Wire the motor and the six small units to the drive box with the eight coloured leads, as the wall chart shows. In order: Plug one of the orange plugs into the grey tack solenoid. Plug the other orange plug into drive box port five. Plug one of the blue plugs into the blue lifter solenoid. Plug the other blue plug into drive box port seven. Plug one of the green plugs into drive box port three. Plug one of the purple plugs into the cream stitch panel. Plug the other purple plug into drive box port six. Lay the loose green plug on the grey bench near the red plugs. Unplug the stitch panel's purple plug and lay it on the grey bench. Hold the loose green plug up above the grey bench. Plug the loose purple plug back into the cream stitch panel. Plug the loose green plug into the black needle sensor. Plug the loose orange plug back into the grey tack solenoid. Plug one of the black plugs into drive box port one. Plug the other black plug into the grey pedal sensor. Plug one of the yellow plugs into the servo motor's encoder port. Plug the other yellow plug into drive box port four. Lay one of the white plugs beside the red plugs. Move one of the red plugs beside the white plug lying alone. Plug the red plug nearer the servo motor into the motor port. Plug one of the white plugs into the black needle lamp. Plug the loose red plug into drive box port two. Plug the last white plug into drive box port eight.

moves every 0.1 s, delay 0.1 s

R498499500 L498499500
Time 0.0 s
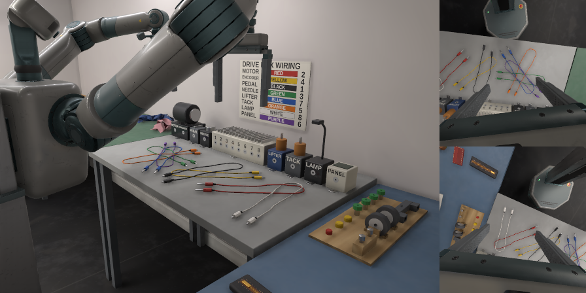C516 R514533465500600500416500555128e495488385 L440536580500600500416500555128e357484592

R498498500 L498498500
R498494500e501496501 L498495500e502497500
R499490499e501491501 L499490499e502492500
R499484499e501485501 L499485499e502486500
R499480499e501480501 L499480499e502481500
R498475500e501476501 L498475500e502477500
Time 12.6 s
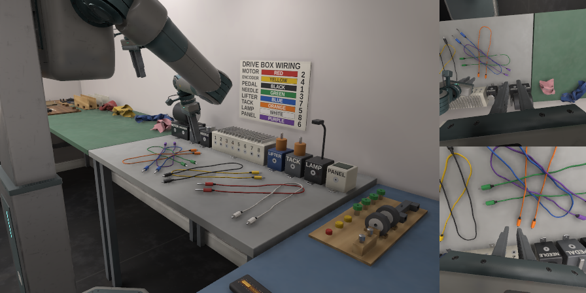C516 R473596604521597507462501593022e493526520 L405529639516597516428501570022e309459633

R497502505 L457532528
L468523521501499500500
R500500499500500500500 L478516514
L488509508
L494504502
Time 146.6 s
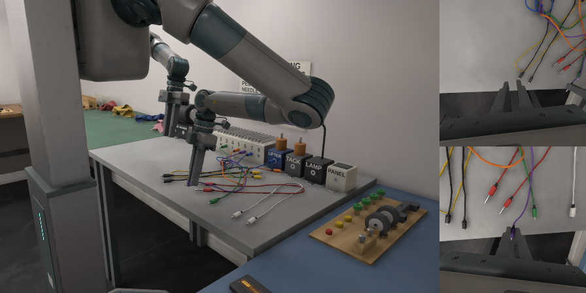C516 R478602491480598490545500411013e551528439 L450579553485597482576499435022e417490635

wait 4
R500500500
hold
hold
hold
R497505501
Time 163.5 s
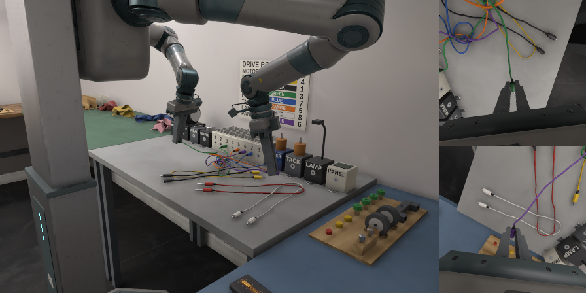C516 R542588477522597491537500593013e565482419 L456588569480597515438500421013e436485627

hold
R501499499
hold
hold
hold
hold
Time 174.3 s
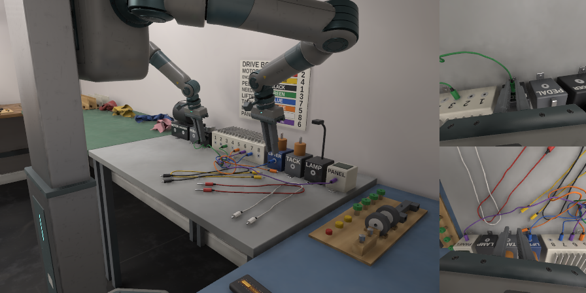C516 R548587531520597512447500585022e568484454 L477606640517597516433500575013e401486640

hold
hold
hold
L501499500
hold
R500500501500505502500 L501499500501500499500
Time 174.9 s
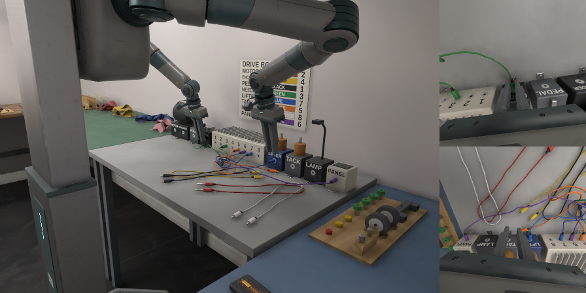C516 R549587531520597512447500585022e568484454 L477606640517597515433500575013e400486640

R501501504500512504500
R501503509501523506500
R503505514502533507500
R503506518503542507500 L501499500
R504507520504548507500
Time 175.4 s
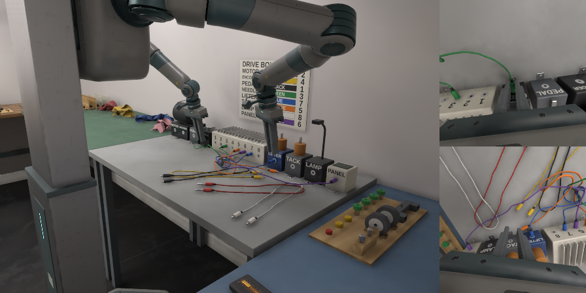C516 R549588534516598508472496596022e568486456 L477606640518597516433500575013e400486640

R504507521505551507500
R504507521506553506500e494518516
R504506520506550505500 Le504498500
R504505518507544504500
R503504515507535503500
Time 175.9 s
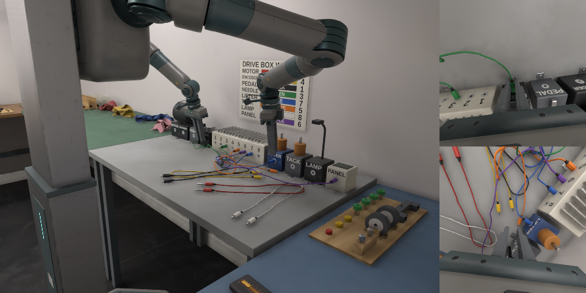C516 R551592543511599505543491590022e565494463 L477606640518597516433500575013e400486640

R502503509508525503500
R501502506507516502500
hold
hold
R500499500
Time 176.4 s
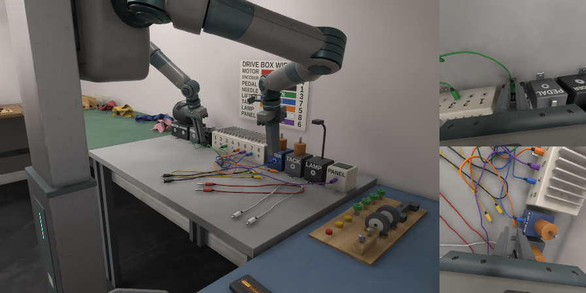C516 R552593547510599510568486572022e564498462 L477606640518597516433500574013e400485640

hold
hold
R502509503500495500500
R504520506500491500500
R504531506500491500500
R504535505
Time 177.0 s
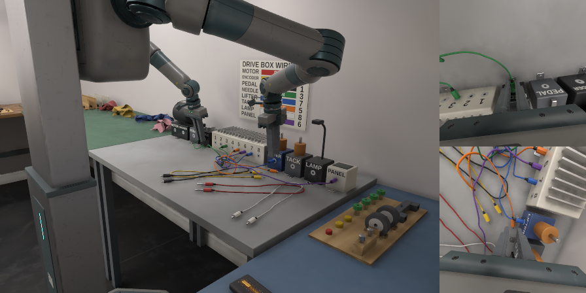C516 R553597548509599511564486576022e564499463 L477606640518597516433500574013e400485640

R504535503
R503531503
R503525501
R502519501
R501514500
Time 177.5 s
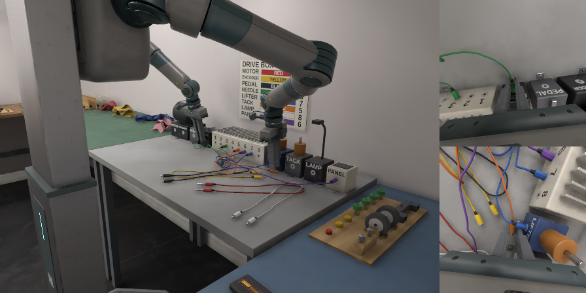C516 R554610550509599511561486578022e561507466 L477606640518597516433500574013e400485640

R501510500
R500506500
hold
R500502499
hold
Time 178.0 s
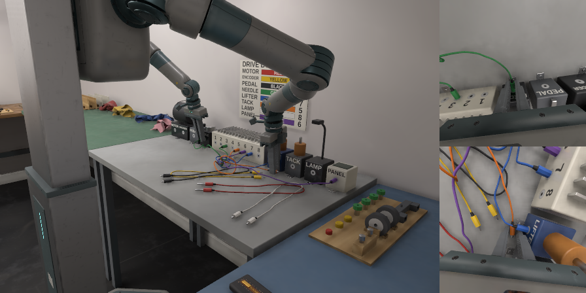C516 R555614550509599511561486578022e560509467 L477606640518597516433500574013e400485640

R500500499500500500478
hold
hold
hold
hold
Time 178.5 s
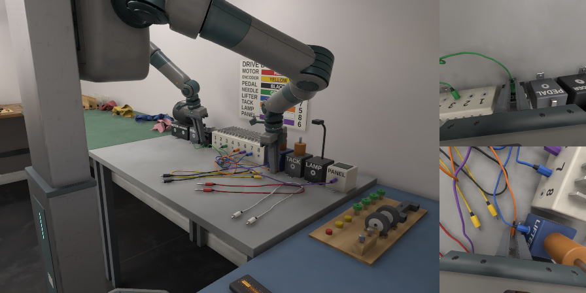C516 R555614550509599511561486578013e559509467 L477606640518597516433500574013e400485640

hold
R499498496499498501500
R499496491497495502500
R500495482495487503500
R501495474493478504500
R502496467492470504500
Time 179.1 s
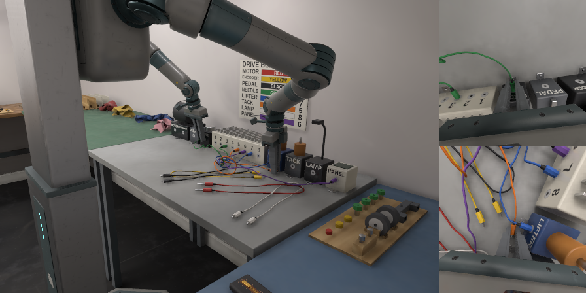C516 R555613547506599508555490583013e560508466 L477606640518597516433500574013e400485640

R503497465491466504500
R503501468493467503500
R502503475496471502500
R502504483498479501500
R501503489499487500500
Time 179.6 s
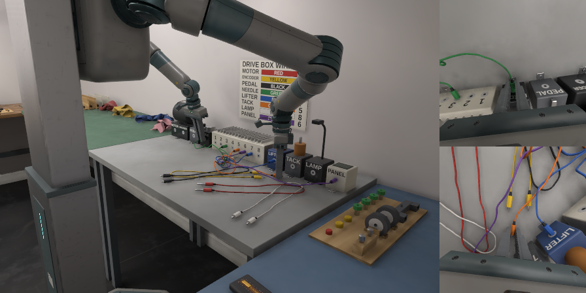C516 R556613535500600500514500599013e563504461 L477606640518597516433500574013e400485640

hold
R499501498500497500510
R499500499501499500509
hold
hold
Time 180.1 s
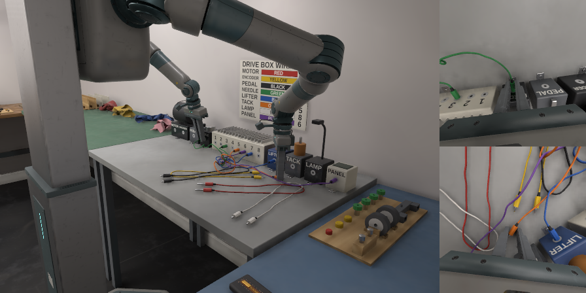C516 R556614533500600500506500600022e563503460 L477606640518597516433500574013e400485640

R500498499
R500493499e502493504
R499485499499500499500e503489503
R498475500499500493500
R495468500499500487500
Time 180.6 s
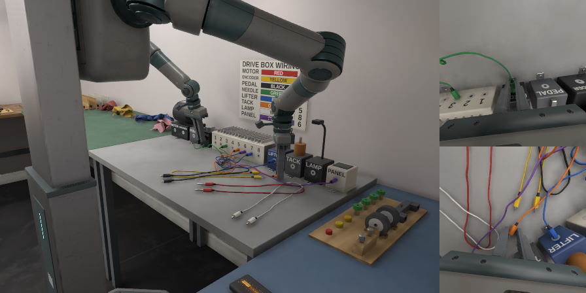C516 R556611533501600500506500600022e564502459 L477606640518597516433500574013e400485640

R494464500499500483500
R493465500499500482500
R495475500499500487500
R498486500
hold
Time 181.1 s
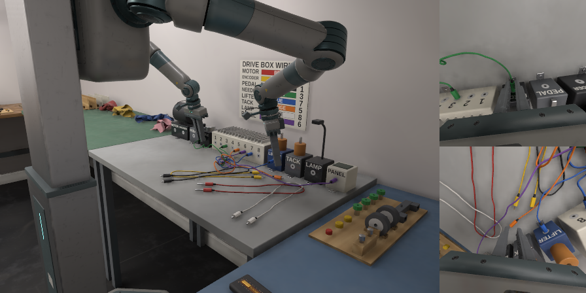C516 R554599533522598499505499600022e565495462 L477606640518597516433500574013e400485640

hold
hold
R500504500500508500500
R500508500500516500500
R500513500500525500500
R500516500500530500500
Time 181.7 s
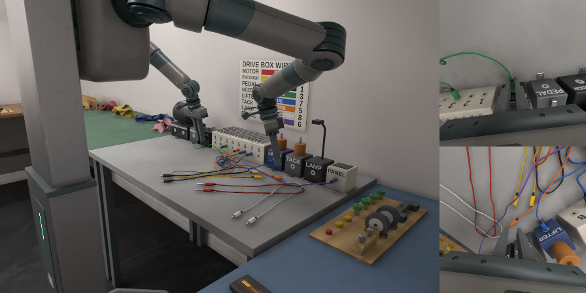C516 R554600533522597497516500599022e564497464 L477606640518597516433500574013e400485640

R501521501500533500500
R501525501500531499500
R501526500500523499500
R500524500501513499500
R500518499501506500500
